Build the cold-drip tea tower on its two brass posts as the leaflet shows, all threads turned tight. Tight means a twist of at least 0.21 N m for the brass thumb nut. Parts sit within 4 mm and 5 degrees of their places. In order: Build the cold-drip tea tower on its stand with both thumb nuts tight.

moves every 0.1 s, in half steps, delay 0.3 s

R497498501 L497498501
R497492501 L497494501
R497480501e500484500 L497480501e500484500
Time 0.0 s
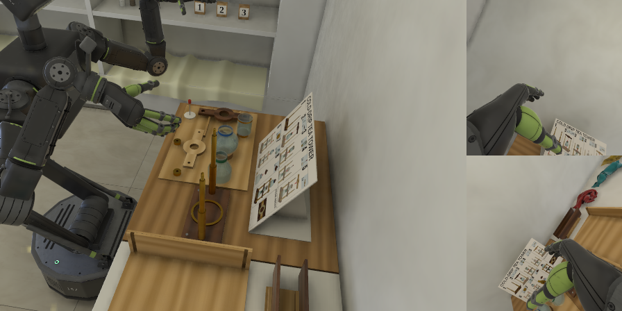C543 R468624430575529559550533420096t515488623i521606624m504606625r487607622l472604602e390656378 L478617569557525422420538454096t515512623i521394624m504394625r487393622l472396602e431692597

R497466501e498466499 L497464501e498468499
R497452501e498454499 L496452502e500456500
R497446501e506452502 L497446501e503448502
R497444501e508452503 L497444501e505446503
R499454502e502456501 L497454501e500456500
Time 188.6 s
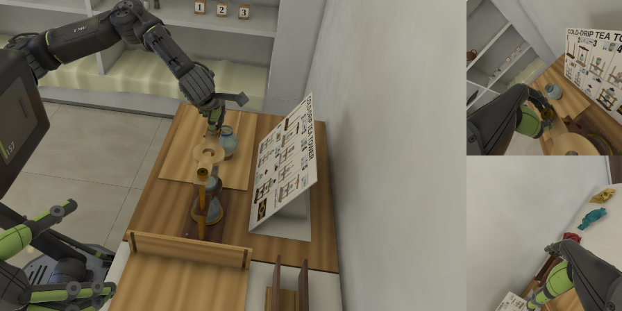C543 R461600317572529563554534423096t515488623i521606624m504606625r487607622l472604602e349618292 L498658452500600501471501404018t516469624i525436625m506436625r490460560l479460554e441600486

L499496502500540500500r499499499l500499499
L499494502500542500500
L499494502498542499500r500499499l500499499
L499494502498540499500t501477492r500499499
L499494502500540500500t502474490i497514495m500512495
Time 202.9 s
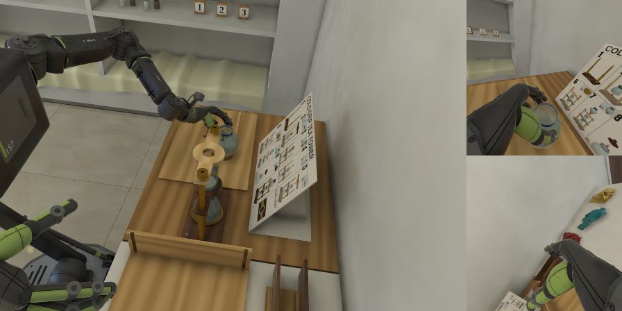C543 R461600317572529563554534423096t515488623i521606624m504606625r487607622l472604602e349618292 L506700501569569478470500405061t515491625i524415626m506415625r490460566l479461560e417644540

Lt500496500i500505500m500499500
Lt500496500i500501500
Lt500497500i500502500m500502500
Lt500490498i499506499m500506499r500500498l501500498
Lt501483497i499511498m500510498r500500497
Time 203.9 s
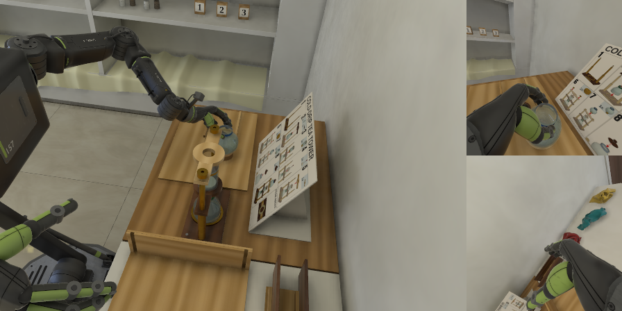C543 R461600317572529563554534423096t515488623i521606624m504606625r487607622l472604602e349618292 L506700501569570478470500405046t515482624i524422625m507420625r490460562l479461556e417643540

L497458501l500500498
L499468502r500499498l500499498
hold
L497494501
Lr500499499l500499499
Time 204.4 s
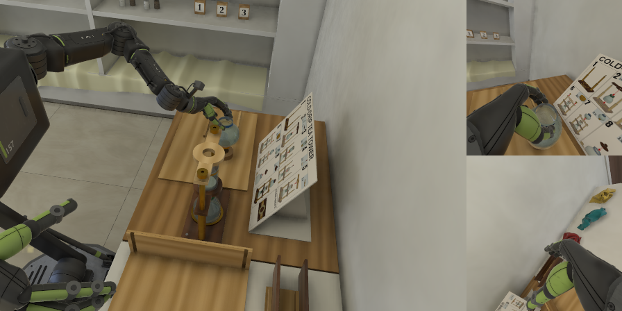C543 R461600317572529563554534423096t515488623i521606624m504606625r487607622l472604602e349618292 L506690501569569478470500405046t515483624i524423625m507421625r490460558l479460553e416640542

L497496501
L498492499
L503476488500502500500r499499499
L508454472500506500500
L513432456500510500500e519474488
L516420449500512500500e524466484
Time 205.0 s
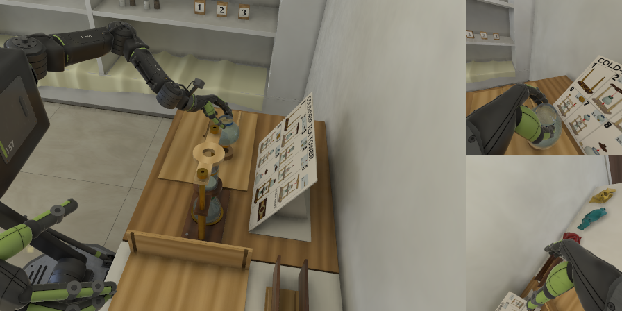C543 R461600317572529563554534423096t515488623i521606624m504606625r487607622l472604602e349618292 L506688501569569478470500405046t515483624i524423625m507421625r490459557l478459552e416639541

L518412445500514500500e527464479
L518410445502514501500e529464476
L518410445502514501500
L518412445500514500500
L517412444500512500500
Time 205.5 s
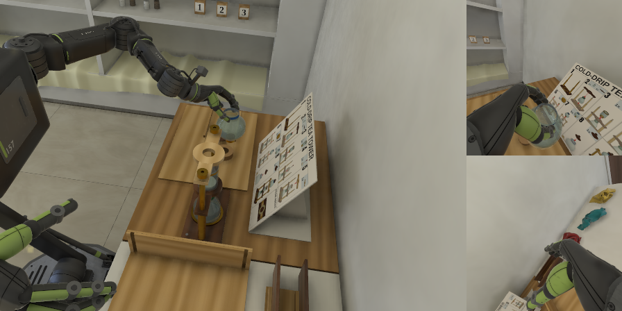C543 R461600317572529563554534423096t515488623i521606624m504606625r487607622l472604602e349618292 L511669487566570471460500409046t515483624i524423625m507421625r490458556l478458551e423631536

L513414442500512500500e527458465
Re497496501 L509414437500514500500
L504418434500514500500
L493424429500514500500
L482434424500516500500t503480496m499509498r500499499l500500499
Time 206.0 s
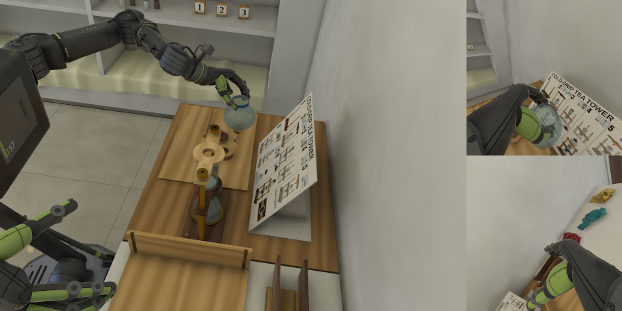C543 R461600317572529563554534423096t515488623i521606624m504606625r487607622l472604602e349619292 L516648472562570465450501414046t515483624i524423625m507421625r490458556l478458551e429623529

L467444422500516500500
L455460422500516500500
L444474424500514500500e512480470
L440488431500514500500e509478470
L442496442502512501500e509488475
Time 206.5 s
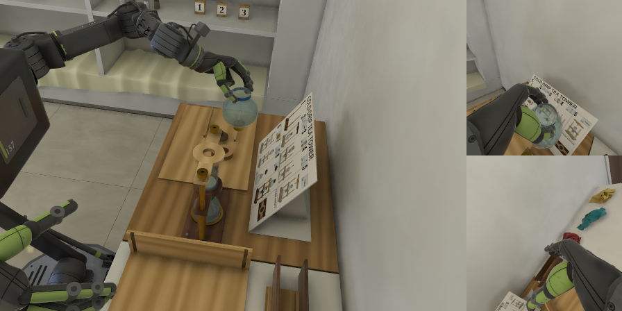C543 R461600317572529563554534423096t515488623i521606624m504606625r487607622l472604602e349618292 L511628449555571456437501423046t516483624i524423625m506421625r490457556l478458551e436613516

L450500456502510501500e510496478
L461502468499508502500e506498487
L473504478e505498489
L485506490500502500500
L494506498
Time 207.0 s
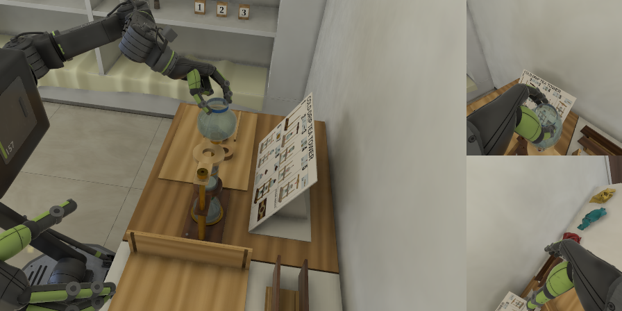C543 R461600317572529563554534423096t515488623i521606624m504606625r487607622l472604602e349618292 L497627432549572451429501430046t516483624i524423625m506421625r490457556l478458551e438610510

L498506503
L498502503
hold
hold
L498508503502500501500t501480496
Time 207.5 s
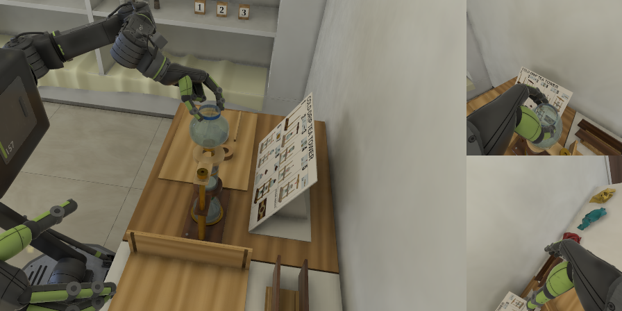C543 R461600317572529563554534423096t515488623i521606624m504606625r487607622l472604602e349618292 L494629430548572450428501431046t516483624i524423625m506421625r490457556l478458551e439610510

L498518506504500500500
L498514506
L498506503
L496502502
L496500502
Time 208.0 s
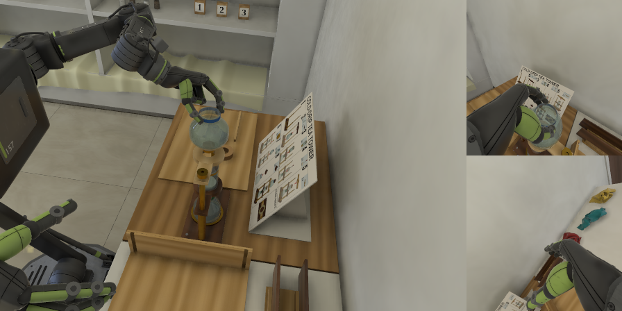C543 R461600317572529563554534423096t515488623i521606624m504606625r487607622l472604602e349618292 L494632430548573452428502431046t516483624i524423625m506421625r490457556l478458551e439612510

L498498503
hold
hold
hold
hold
hold
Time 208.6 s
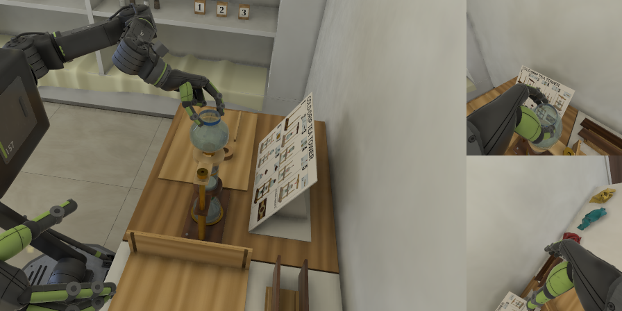C543 R461600317572529563554534423096t515488623i521606624m504606625r487607622l472604602e349618292 L495633430548573452428502431046t516483624i524423625m506421625r490457556l478458551e439612510

hold
L498500503t500480496
L498504503502500501500
L498506503
L497508501501500503500
L497508501
L498508503
L498508503
L498508503
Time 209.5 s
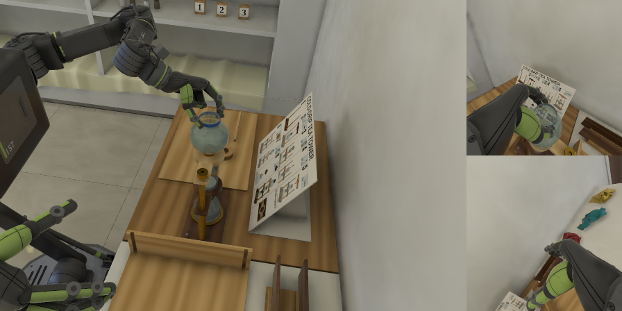C543 R461600317572529563554534423096t515488623i521606624m504606625r487607622l472604602e349618292 L494635430547574452428501431046t514483624i524423625m506421625r490457556l478458551e440613509

L498506503
L498508503
L496508502
hold
L498496503
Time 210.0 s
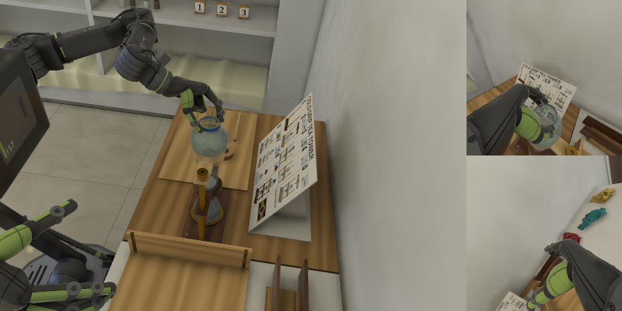C543 R461600317572529563554534423096t515488623i521606624m504606625r487607622l472604602e349618292 L495638430547574452428501431046t514483624i524423625m506421625r490457556l478458551e440615510

L499496502
hold
hold
hold
hold
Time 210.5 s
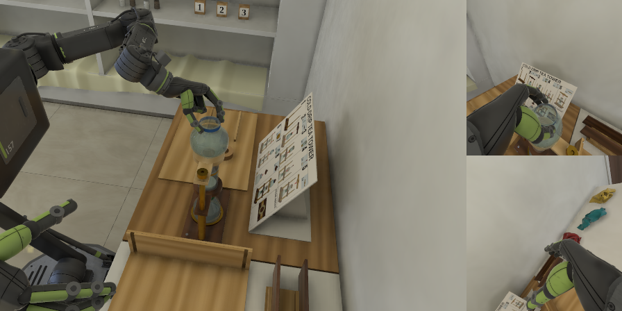C543 R461600317572529563554534423096t515488623i521606624m504606625r487607622l472604602e349618292 L495638430547574452428501431046t515483624i524423625m506421625r490457556l478458551e440615510

L496498502t501490498i500505499m500505499
Lt501500500i500501500m500501500
Lt500502500i500498500m500498500
Lt500504500i500496500m500496500
Li500496500m500496500
hold
Lt500502500m500501500r500501502l500501501
Lr500502506l501502505
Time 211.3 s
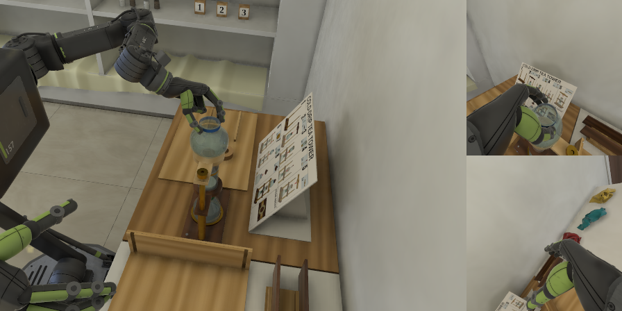C543 R461600317572529563554534423096t515488623i521606624m504606625r487607622l472604602e349618292 L495638430547574452428501431053t515486624i524419625m506417625r490457556l478458551e440615510

L497488505t500506500i500495500m500496500r500501504l501501504
L492466509r500501507l501501506
L490450512
L487448513r500501504l500501504
L485456509r500500502l500500502
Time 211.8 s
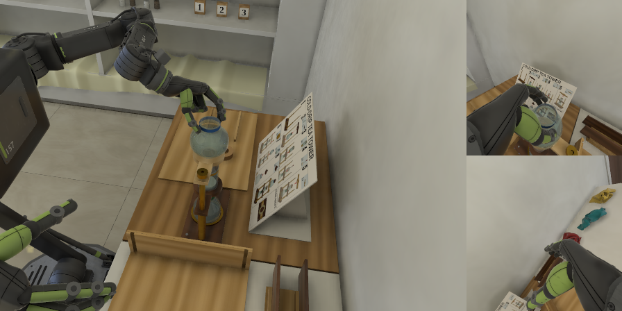C543 R461600317572529563554534423096t515488623i521606624m504606625r487607622l472604602e349618292 L494635431547574452428501431064t515492624i524414625m506414625r490459562l479460556e439614510

L482474503
L484488499
hold
hold
hold
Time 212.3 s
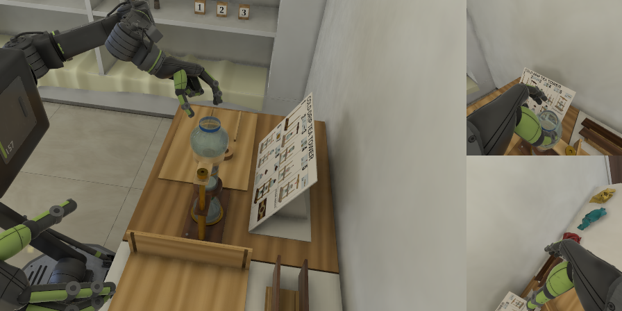C543 R461600317572529563554534423096t515488623i521606624m504606625r487607622l472604602e349618292 L490626432547574452428501431066t515494624i524413625m506413625r490460566l478461560e438610511

Li499499500m500501500
Lt500504501i497494501m499511498
Lt500511500i495488500m499534480
Lt500515499i494488499m500539462
Lt500513498i494489498m501527459
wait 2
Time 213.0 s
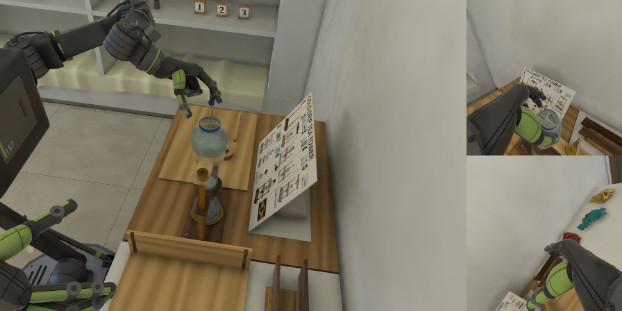C543 R461600317572529563554534423096t515488623i521606624m504606625r487607622l472604602e349618292 L490626432547574452428501431065t515501625i520403626m505439612r490460566l478461560e438609511

Lm500500494
hold
hold
hold
hold
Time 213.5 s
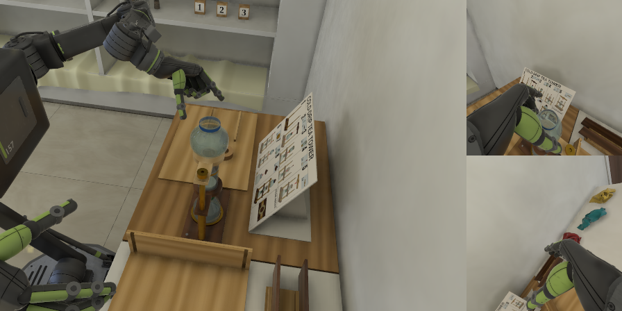C543 R461600317572529563554534423096t515488623i521606624m504606625r487607622l472604602e349618292 L490626432547574452428501431071t515512623i515395624m506456576r490460566l478461560e438609511

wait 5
L498512525t500498501i500502501e490506527
L498528551498502499500t500490502i500505502e479520551
L500544574497504498500t500484501i500511501e467536574
L504556588498506496500i500512501e455548585
L506562591t500491500i500510500e448552585
L508564588498504499500t500488500i500510500e441546578
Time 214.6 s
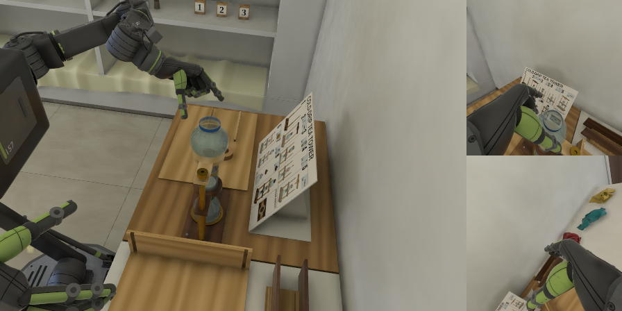C543 R461600316572528563554534423096t515488623i521606624m504606625r487607622l472604602e349618292 L490631439547574451427501432063t515505625i515399625m506456574r490460566l478461560e434614521

L509566586497506498500t500486500i500511500e434544570
L510568585497506498500t500489500i500510500e430542565
L510568585498504499500t500498500i500510500e433536557
L510570585498504499500t500498500i500505500e433530545
L513572584497504498500t500498500i500504500e434524541
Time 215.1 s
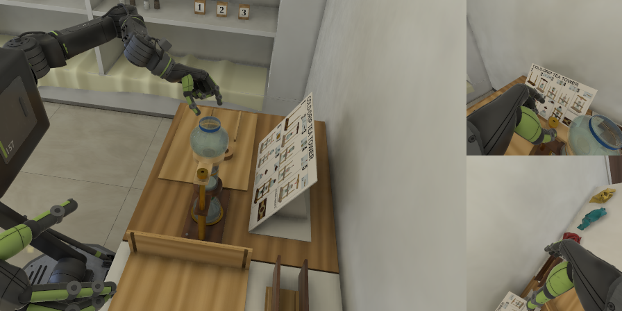C543 R461600317572529563554534423096t515488623i521606624m504606625r487607622l472604602e349618292 L493649462545572447423501436032t515484625i515418626m506456574r490460566l478461560e417627542

L512572581497504498500t500501500
L512572581497504498500t500496499i500507499m500500499r500500499l500500499
L513572580497504498500t500498500i499501500m501500500r500501500l501500500
L512574581499504497500m500500501r500500501
L511574580499506497500i500498500m500500501r500500501
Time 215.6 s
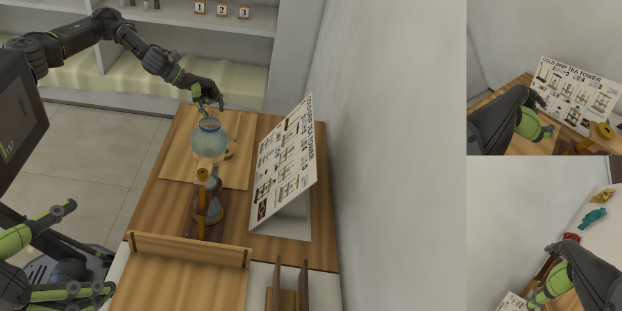C543 R461600317572529563554534423096t515488623i521606624m504606625r487607622l472604602e349618292 L497669485544570443421500439026t515482625i515426626m506456574r490460566l478461560e401633551

L512572579497506498500
L512570579497504498500
L510570577497504498500
L510566573498504499500
L511558564498504499500
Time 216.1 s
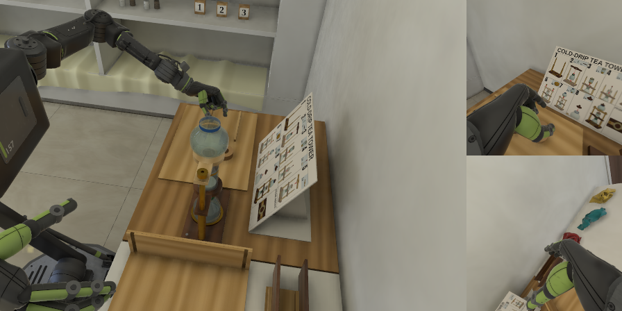C543 R461600317572529563554534423096t515488623i521606624m504606625r487607622l472604602e349618292 L500690507542568439418500443023t515480625i515427625m506456575r490460566l479461560e394637554

L508548555
L506534542498500499500
L503524528
L503514514500500500500
L500512504
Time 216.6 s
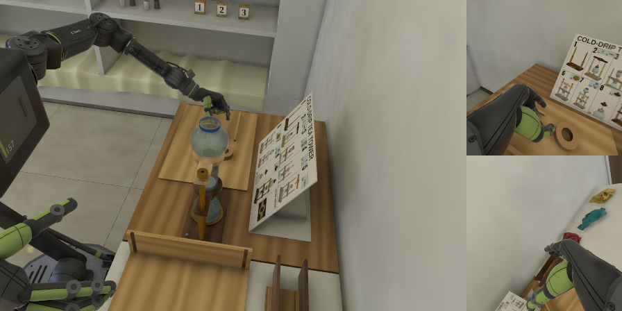C543 R461600317572529563554534423096t515488623i521606624m504606625r487607622l472604602e349618292 L503706524540566437416500446023t515480625i515427625m506456575r490460566l479461560e398639552

L499506502
L498502499
L498500499
hold
hold
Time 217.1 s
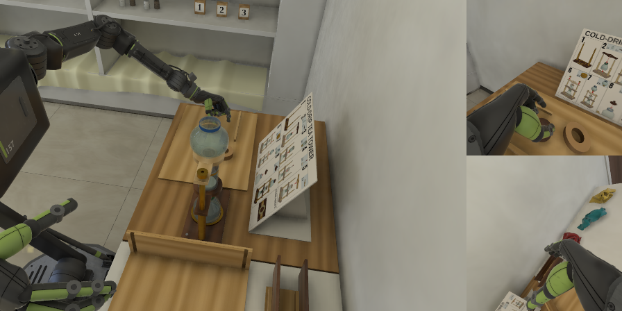C543 R461600317572529563554534423096t515488623i521606624m504606625r487607622l472604602e349618292 L504710527540566436416500446023t515480625i515427625m506456575r490460566l479461560e400640551

hold
hold
L498498499
L499498497
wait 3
L497510498
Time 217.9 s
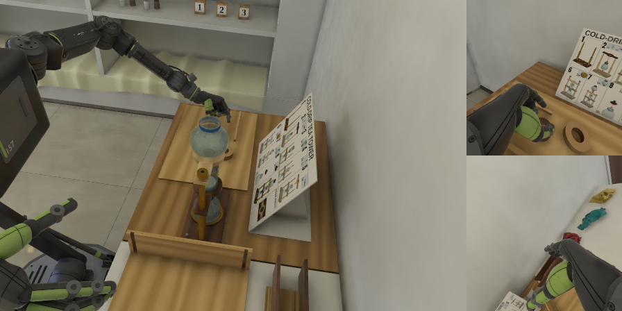C543 R461600317572529563554534423096t515488623i521606624m504606625r487607622l472604602e349618292 L504710526540566437416500446023t515480625i515427625m506456575r490460566l479461560e400641551

L494520498
L496518500
L497512501498500499500
L497508501
L497504501
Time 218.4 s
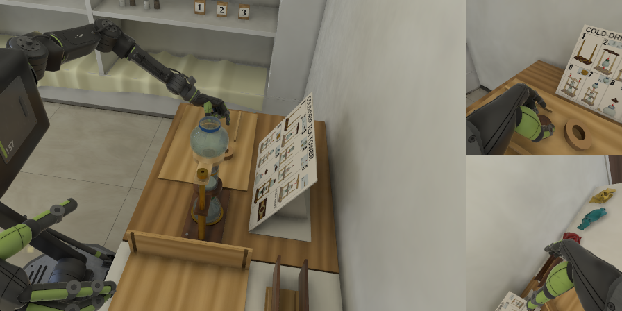C543 R461600317572529563554534423096t515488623i521606624m504606625r487607622l472604602e349618292 L503714526540566437416500446023t515480625i515427625m506456575r490460566l479461560e399643551

hold
hold
hold
L498512499
L499524502
L499526502
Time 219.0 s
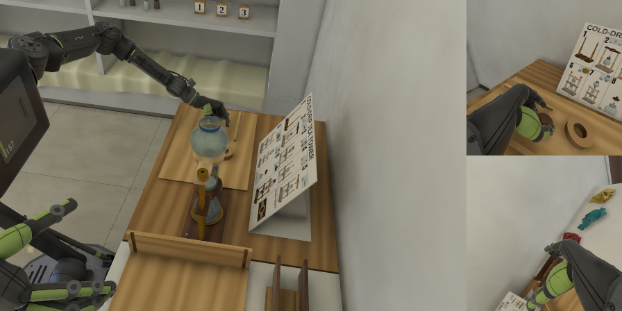C543 R461600317572529563554534423096t515488623i521606624m504606625r487607622l472604602e349618292 L503715526541565436416500446023t515480625i515427625m506456575r490460566l479461560e400645550

L500522500t500498500i500501500
L498520499t500494499i500505499m500500499r500500499l500500499
L498514499t500497500i500503500l499500500
L497508501t500495499i500505499l500500499
Lt500501500i500499500l500500501
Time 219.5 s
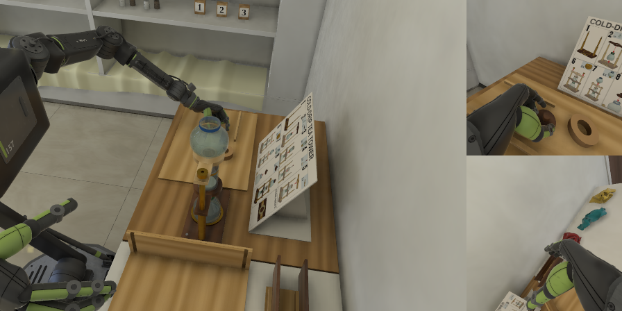C543 R461600317572529563554534423096t515488623i521606624m504606625r487607622l472604602e349618292 L503721526540565436416500446023t515479625i515427625m506456575r490460566l479461560e401649549

Lt500501500i500500501m500500501
Lt500497501i500502501r500500501
Lt500496500i500504500
Lt500495500i500507500
Lt500494500i500506500
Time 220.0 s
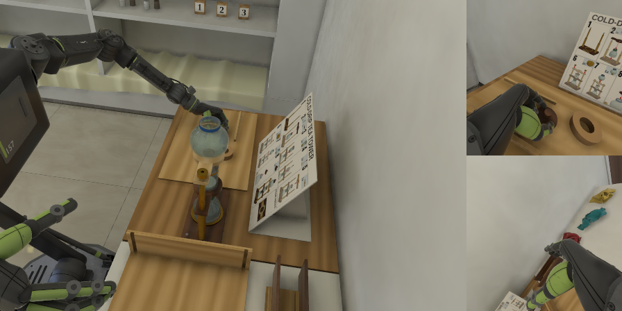C543 R461600317572529563554534423096t515488623i521606624m504606625r487607622l472604602e349618292 L503723526541565436416500446017t515476624i515430626m506457574r490460566l479461560e401650548

Li500506500
Lt500495500i501507500
Lt499495499i500502499
Lt499497499i500505499l500500499
Lt500492498i501510497m500500498r500500498l500500498
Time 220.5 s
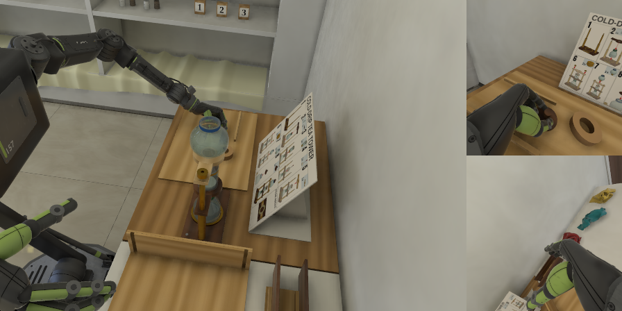C543 R461600317572529563554534423096t515488623i521606624m504606625r487607622l472604602e349618292 L503723526541565436416500446006t516468625i516438626m506457575r490460566l479461560e401650548

Lt500487496i502516495m500500497r500500497l501500497
L498498499t501485495i503517494m500500497r500500497
L498488499t501484495i503517494m500500497r500500497l501499497
L500474500t501487496i503514495m500500497r500500497
L500458500t500491498i501510497m500500497r500500497l500500498
L498450499t500493498i500508498m500500497r500500497l500500498
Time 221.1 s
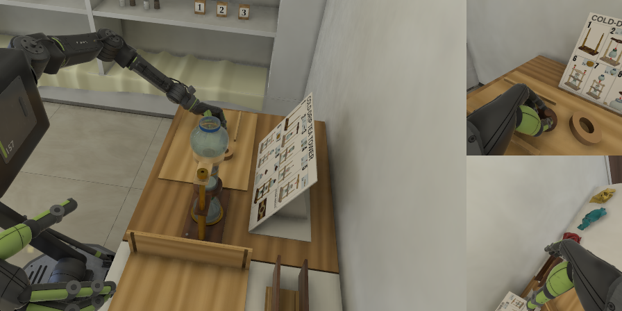C543 R461600317572529563554534423096t515488623i521606624m504606625r487607622l472604602e349618292 L503722526540565436416500446004t515467625i516440626m507456571r490460563l479461557e401650549

L498456499t501492498m500500497l500500498
L498470499i501508498m500500497r500499498l500499498
hold
hold
L500496500r499498500
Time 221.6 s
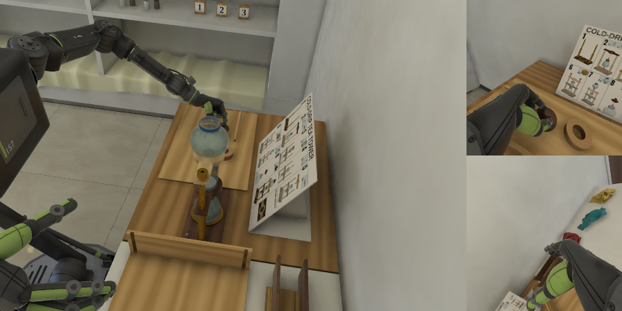C543 R461600317572529563554534423096t515488623i521606624m504606625r487607622l472604602e349618292 L503712526541565436416500446005t515468625i515439626m507456566r490460559l479460553e399643551

L500496500
hold
L497496498
L496478483
L497458467500496500500
